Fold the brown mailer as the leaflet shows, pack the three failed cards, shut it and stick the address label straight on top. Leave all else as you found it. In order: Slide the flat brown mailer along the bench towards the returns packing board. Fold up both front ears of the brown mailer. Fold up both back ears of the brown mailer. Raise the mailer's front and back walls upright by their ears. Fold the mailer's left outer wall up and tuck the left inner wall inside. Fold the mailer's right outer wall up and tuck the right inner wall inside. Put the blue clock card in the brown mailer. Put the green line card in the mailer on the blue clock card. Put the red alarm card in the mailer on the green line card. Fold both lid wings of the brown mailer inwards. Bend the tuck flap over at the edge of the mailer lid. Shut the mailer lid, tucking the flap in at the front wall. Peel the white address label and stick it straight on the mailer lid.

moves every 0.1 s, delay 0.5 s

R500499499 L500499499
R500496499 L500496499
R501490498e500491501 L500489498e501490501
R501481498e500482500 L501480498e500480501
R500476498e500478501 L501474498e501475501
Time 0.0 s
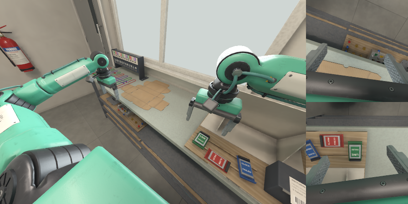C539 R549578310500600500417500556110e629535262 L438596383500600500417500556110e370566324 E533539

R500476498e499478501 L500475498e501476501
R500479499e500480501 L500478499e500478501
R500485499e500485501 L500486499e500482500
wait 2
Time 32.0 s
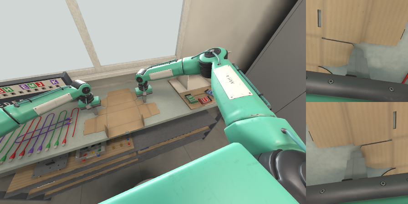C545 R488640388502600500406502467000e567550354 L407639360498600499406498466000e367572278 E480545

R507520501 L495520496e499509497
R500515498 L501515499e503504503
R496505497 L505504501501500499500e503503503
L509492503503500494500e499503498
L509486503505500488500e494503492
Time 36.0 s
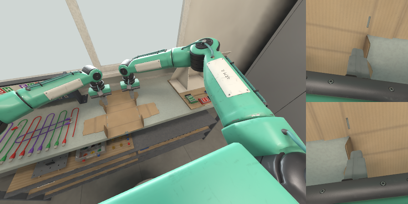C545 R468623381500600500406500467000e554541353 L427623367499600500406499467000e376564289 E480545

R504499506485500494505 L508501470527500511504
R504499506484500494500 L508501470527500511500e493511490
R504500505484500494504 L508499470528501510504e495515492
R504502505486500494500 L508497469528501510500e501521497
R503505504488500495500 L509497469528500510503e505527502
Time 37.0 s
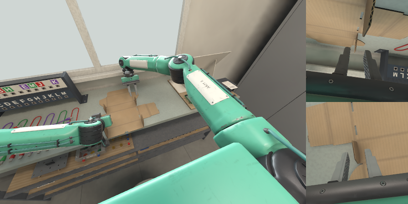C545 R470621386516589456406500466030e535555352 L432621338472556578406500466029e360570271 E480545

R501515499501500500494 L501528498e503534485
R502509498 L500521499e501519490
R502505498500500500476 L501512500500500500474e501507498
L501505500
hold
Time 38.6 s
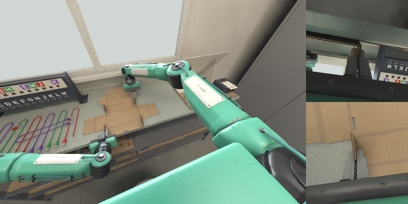C545 R470635386513592464406500467002e534562352 L435634328469538587406500467002e364592269 E480545

R503495492522499508500 L497500509474499491500
R502496492522499508500 L496501509474499491500
R503498492522499508500 L496502509474499492500e506488512
R503499491522498508500e510496499 L497503509474499492500
R503500491522498507500e511509502 L497504509474499492500
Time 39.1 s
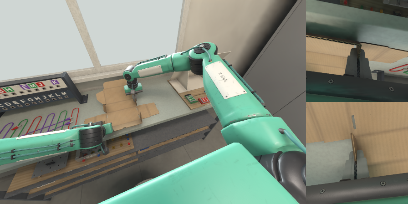C545 R471632384498600506405500468002e554545354 L433633332480578559405500468002e359579267 E480545

R503501492521499507500e506515503 L497505509474499492500
R503503492521499507500e500516503 L498506508475499492500
R503505492522499507500e496519504 L498507507475499492500
R502507493522500507500e497533506 L499506506482500494500
R502508494522500508500e500546506 L499505504492500497500
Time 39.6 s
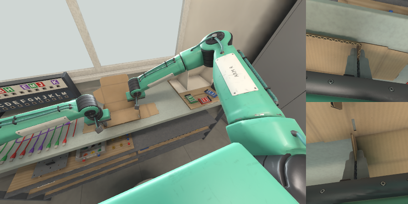C545 R473630381484587546405500467002e562536352 L432633336495599516405500468002e360572271 E480545

R502508495516500506500
hold
hold
L500504501501500501522
hold
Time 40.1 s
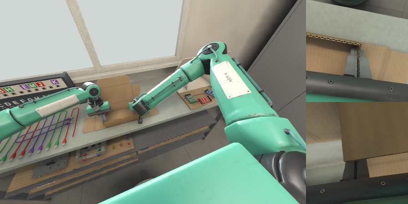C545 R474630377473558577405500467002e564545354 L431634339509596474405500468002e368574280 E480545

hold
hold
L500498499501500500500
L500485499
L498465499501500500493
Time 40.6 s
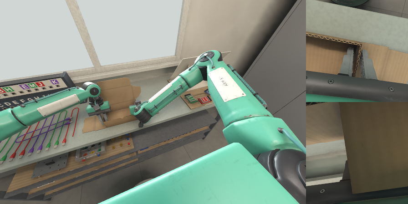C545 R474630376471548583406500467002e564553355 L431635339509596474405499467024e368574281 E480545

L490457499503500501500
L479463498506500502484
L466478496509500503500
L455493494511500504482e475491466
L448505494511500504500e475496462
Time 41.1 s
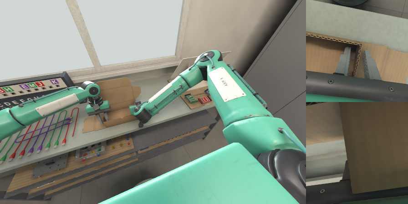C545 R474630376471548583406500467002e564553355 L431631339508596475405500467024e368573280 E480545

L447513494510500504488e478502462
L452521494507500503500e483508467
L459527496505500502500e488510474
L470526499503500502500e493508484
L482520502502500501500
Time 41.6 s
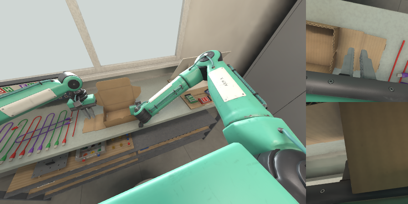C545 R474630376471548583406500467002e564553355 L415619337504599489406500467003e359565270 E480545

L492512502
hold
L500501500
hold
hold
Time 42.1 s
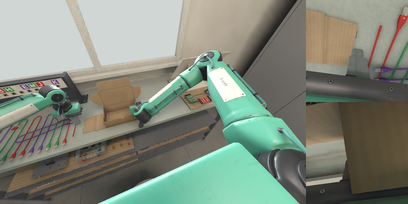C545 R475631376471548583406500467002e565553355 L394631336500600500405500467000e351568255 E480545

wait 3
L501499501
hold
hold
L500502499
L498511499500501500500
L496520500500502500500
L497520500500502500500
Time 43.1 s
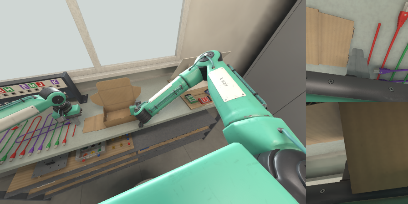C545 R474631376471548583406500467002e564553355 L392633337500600500406500467000e350570254 E480545

L501514500
L508507502
L513502504
R500506501500500500500 L513500504
L509498503
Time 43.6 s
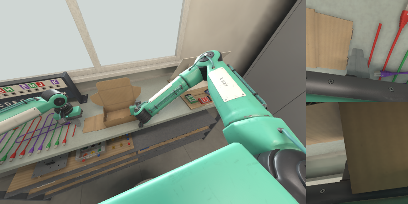C545 R474631376471548583406500467002e564553355 L392637337500600500405500469000e351571254 E480545

L507492502
L507486502
L510481503
L513479504
L516480506
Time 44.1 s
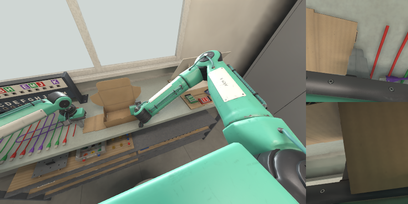C545 R474631376471548583406500467002e565553355 L394641338499600500405499469000e352573256 E480545

L516484505
L502497501e499498498
L486509495e495500489
L484510495
R501506501
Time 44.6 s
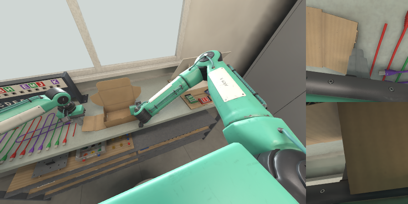C545 R475631376471548583406500467002e565553356 L396634338499600499405498469000e352571257 E480545

hold
hold
L498514497501499497500
L498526496503499493500
L504518499505499486500
